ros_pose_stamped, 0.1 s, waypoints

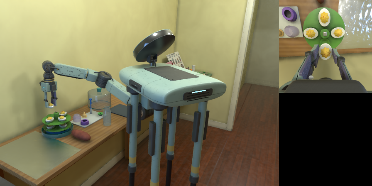R 555 512 181, -3 5 -100, -48 87 6, 40. Base. Camera -940 686 755, 83 -46 -33, -48 -88 3
pose: {position: {x: 0.5552, y: 0.5122, z: 0.1812}, orientation: {x: 0.251, y: -0.968, z: -0.027, w: 0.010}}
gripper: {position: 0.0399}
base: {forward: 0.0000, left: 0.0000, turn_left: 0.000}

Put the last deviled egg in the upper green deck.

pose: {position: {x: 0.5569, y: 0.5146, z: 0.1672}, orientation: {x: 0.263, y: -0.964, z: -0.032, w: 0.007}}
gripper: {position: 0.0387}
base: {forward: -0.0005, left: 0.0003, turn_left: 0.000}
